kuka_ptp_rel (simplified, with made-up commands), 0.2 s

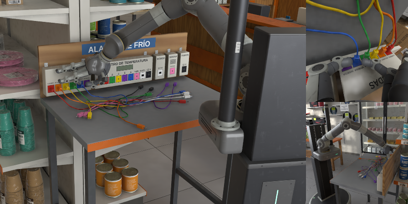R joints -24 51 26 81 -30 17 -55, 637 571 63, 34 53 -78, -38 84 40, 22, tips 0 -24 157, 30 125 156, 0 22 160, -30 125 156. Torso joints 728. Camera -1176 636 687, 91 -20 -36, -20 -98 4

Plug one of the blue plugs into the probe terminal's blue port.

PTP_REL {A1 -1.20, A2 -4.10, A3 -1.80, A4 4.24, A5 0.63, A6 -1.06, A7 3.04}
SET_ring({ring_x 0.0, ring_y -1.4, ring_z 2.3})
